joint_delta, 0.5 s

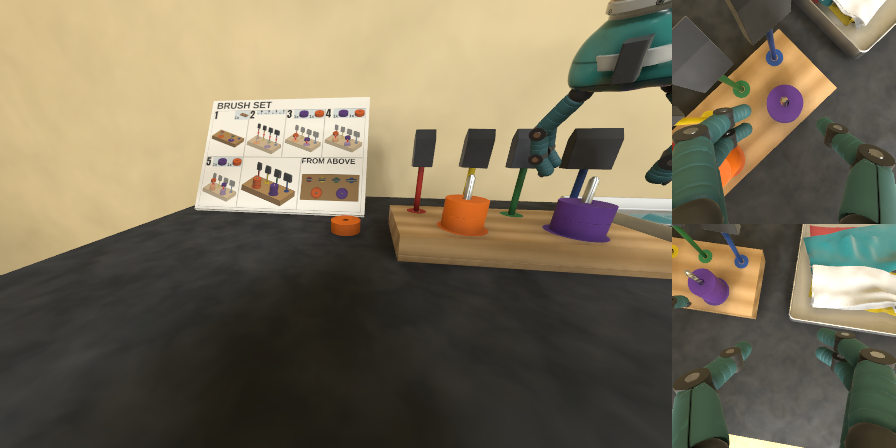R joints 90 141 -74 123 114 -53 90, 366 -505 179, 43 3 -90, 7 -100 0, 72, tips 0 -45 145, 12 44 147, -12 44 147. L joints 138 0 -93 56 -75 58 -59, 468 -314 134, 27 -33 -90, -81 -58 -3, 72, tips 0 45 145, 12 -44 147, -12 -44 146. Torso joints 410. Base. Head 0 20. Camera 193 0 160, 94 0 -34, 0 -100 0

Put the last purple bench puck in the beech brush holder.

R483451576556461492610501t500500500i500501500m500500500 L552701466800489450605501t500500500i500499500m500499500 T499 B500500500
